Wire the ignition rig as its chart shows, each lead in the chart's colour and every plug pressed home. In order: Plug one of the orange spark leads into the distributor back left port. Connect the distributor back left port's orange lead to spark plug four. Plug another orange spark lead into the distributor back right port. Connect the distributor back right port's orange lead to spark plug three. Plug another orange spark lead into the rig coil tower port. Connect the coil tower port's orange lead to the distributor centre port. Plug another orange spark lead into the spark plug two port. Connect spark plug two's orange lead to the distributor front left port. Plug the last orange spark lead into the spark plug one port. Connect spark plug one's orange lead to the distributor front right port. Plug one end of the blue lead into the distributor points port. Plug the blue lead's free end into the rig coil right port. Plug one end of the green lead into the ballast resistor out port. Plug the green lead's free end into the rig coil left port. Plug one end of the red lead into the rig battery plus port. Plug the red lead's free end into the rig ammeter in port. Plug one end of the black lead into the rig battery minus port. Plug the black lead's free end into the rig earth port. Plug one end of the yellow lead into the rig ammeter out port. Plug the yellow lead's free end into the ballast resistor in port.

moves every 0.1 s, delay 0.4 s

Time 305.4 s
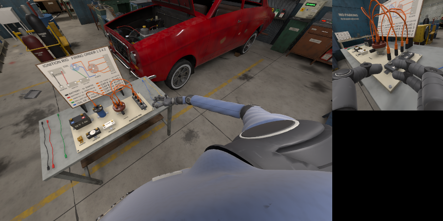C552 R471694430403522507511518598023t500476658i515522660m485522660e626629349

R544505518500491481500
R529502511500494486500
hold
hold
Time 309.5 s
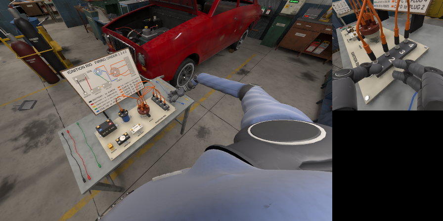C552 R507701446419556482493521597023t500476658i515522660m485522660e620609366

R537500507504504474500
R534497505504508473500
R530496503504510473500
R526495501504513472500
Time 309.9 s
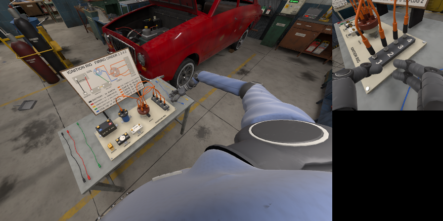C552 R513702448426565482494520598023t500476658i515522660m485522660e621605368

R524496501503515472500e491487512
R520498501501515474500
R516502500499514476500
R512507499499512480500
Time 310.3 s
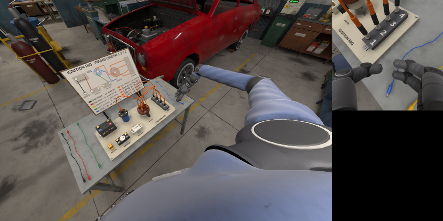C552 R528703451452587492511514598023t500476658i515522660m485522660e626597369

R509510499499510485500
R506513499499506490500
R503513499499503494500
R501508498
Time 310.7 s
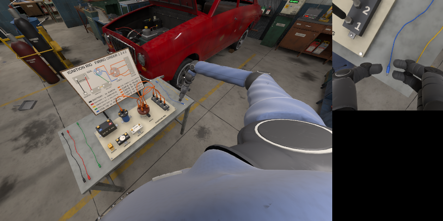C552 R538704452484599501534505594023t500476658i515522660m485522660e622593373

R500502498
hold
hold
hold
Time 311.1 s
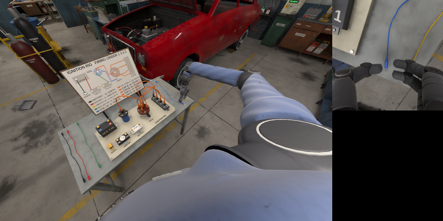C552 R542709452499600500544501590023t500476658i515522660m485522660e614595377

hold
hold
hold
R499498498
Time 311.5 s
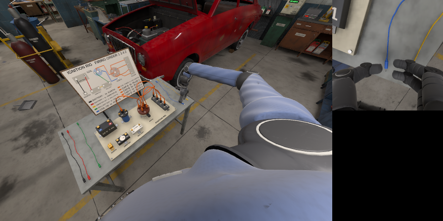C552 R542710452500600500544500590023t500476658i515522660m485522660e614596377

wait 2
R499498499
hold
R499505498
R500517496501501500500
R500525495
R500524496
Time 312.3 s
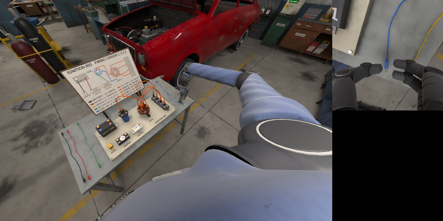C552 R541710452500600500544500590023t500476658i515522660m485522660e614596377

R500519498
R500513498
R499507498
R500502498
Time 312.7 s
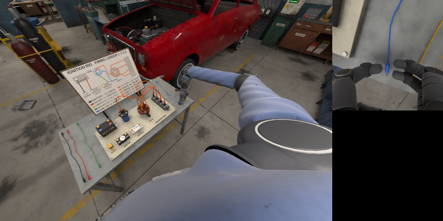C552 R541718451500600500545500589023t500476658i515522660m485522660e613599376

hold
hold
Rt500505501i500495501m500496501
R500500499
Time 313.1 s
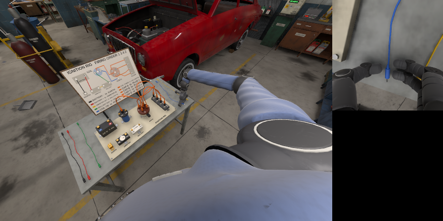C552 R541723451500600500545500589023t500477658i515522660m485522660e611602376

Ri500495500m500496500
Rt500503500i500495500m500495500
R500501498t500503500i500495500m500495500
Ri500495500m500495500
Rt500503500i500495500m500496500
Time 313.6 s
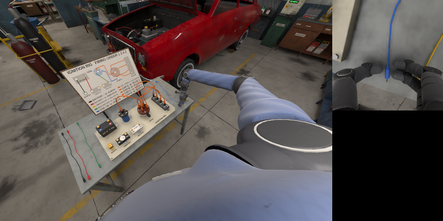C552 R542723451500600501545500589016t500480659i515518660m485519660e611602376

Rt500499500i500495500m500499500
Ri500495500m500501500
Ri500495500
hold
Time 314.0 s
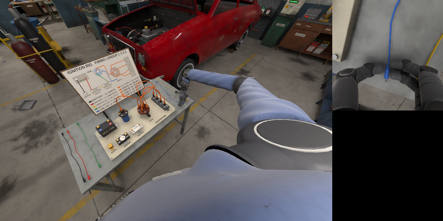C552 R542723451500600501545500589008t500483658i515513660m485514660e611602376

Ri500496501m500501501
Ri500495501
Rt500503499i500499499m500498500
Rt500507497i500497497m500495498
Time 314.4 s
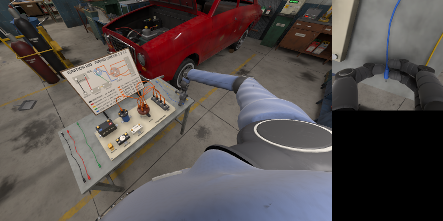C552 R542723451500600501545500589006t500483658i515508660m485514659e611602376

Rt500510496i500495496m500493497
hold
hold
hold
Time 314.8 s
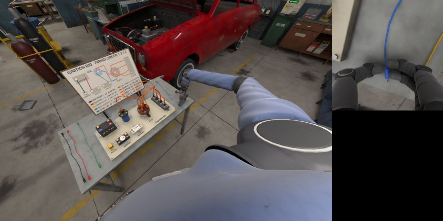C552 R542723451500600501545500589005t500482658i515505660m485514660e611602376

hold
hold
hold
hold
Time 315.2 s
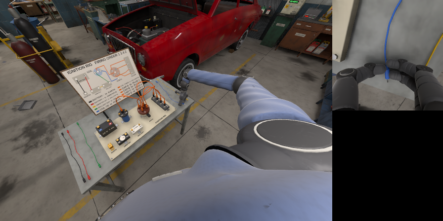C552 R542723451500600501545500589002t500485658i515505659m485514659e611602376

hold
hold
hold
hold
hold
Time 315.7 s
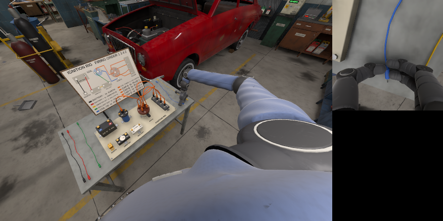C552 R542723451500600501545500589002t500485658i515505659m485514659e611602376

hold
hold
Rt500506497i500496498m500494498
R499501498t500501499i500503500m500499500
Rt500496501i500511501m500504501
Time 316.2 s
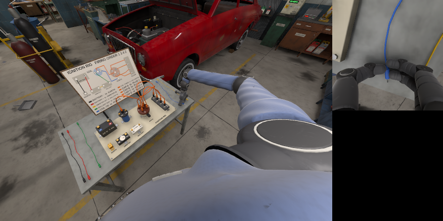C552 R542723451500600501545500589002t500485658i515505659m485514659e611602376

Rt500494501i500513501m500506501
R500501498t500494501i500513501m500507501
Rt500494501i500511501
Rt500495502i500509501m500505502
Rm500504502
